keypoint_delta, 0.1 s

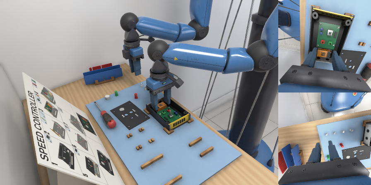R -64 472 845, 0 100 0, 52 0 -86, 27. L 34 520 653, 0 100 0, -86 0 -52, 50. Camera 566, -6 57 82, 99 10 0

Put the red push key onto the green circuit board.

R500500498500501500500501500 L501479498501501501501500502
